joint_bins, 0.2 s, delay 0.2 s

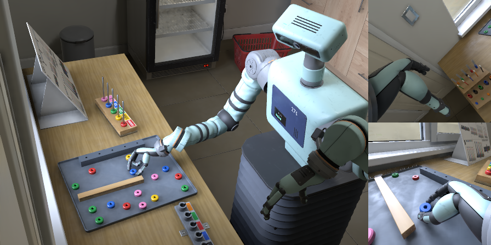R joints 16 17 -15 107 3 -77 124, 552 -220 15, 61 36 -71, 51 -86 0, 14, tips 13 20 105, 13 57 105, 5 36 62. L joints 5 104 45 111 134 -108 66, 404 390 426, 0 0 -100, -100 0 0, 81, tips 13 10 103, 18 -89 104, 3 -90 105. Torso joints 208. Base. Camera 889 870 1137, -34 -71 -62, -92 39 6

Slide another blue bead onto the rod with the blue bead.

129 129 129 132 132 123 128 0 128 126 129 127 130 128 128 128 127 128 128 128 128 128 128 128 255 128 128 128 128 128 128 128 128 128 128 128 128 128
